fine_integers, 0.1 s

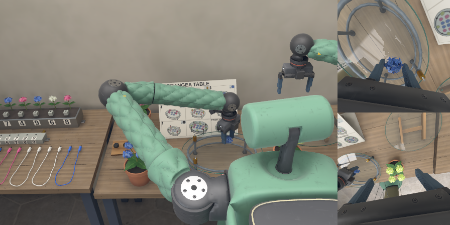R 631 -215 382, 0 0 -100, 0 -100 0, 110. L 612 60 140, 0 0 -100, 68 -73 0, 47. Camera -555 257 1168, 80 5 -59, 1 -100 -7
63131,-21543,38183,31408,-3,-24,11000,61168,5979,14020,-29235,-11490,7,4681

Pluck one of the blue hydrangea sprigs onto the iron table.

63136,-21553,38175,31401,-5,-12,11000,61187,6007,13596,-29237,-11493,13,4534
